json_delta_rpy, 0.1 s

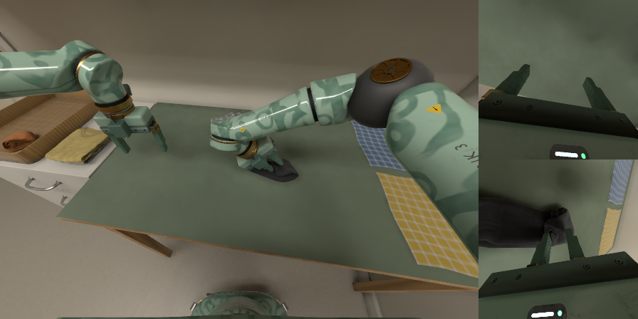R 512 -114 847, 11 -70 -71, 12 -70 71, 28. L 516 273 920, -1 -1 -100, 3 -100 1, 100. Base. Head 0 50. Camera 194 0 1253, 64 0 -77, 0 -100 0

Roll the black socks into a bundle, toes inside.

{"right": {"position": {"x": 0.4, "y": -1.7, "z": 2.3}, "rotation": {"roll": 3.0, "pitch": 0.5, "yaw": 0.0}, "grip": 0.28}}
